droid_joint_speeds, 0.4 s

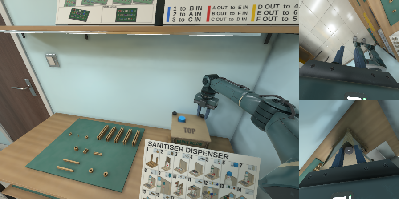R joints 74 55 -71 47 79 -89 -122, 527 -546 231, 0 0 -100, -93 -38 0, 32. L joints 144 82 -117 125 111 -108 44, 308 350 430, 0 0 -100, 0 -100 0, 31. Torso joints 501. Base. Head -24 30. Camera 112 -37 674, 79 -35 -50, -41 -91 0

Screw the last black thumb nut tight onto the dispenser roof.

[0.00, 0.00, 0.00, 0.00, 0.00, 0.00, -0.01, 0.98, 0.00, 0.00, 0.00, 0.00, 0.00, 0.00, 0.00, 0.72, 0.000, 0.000, 0.000, 0.000, 0.00, 0.00]
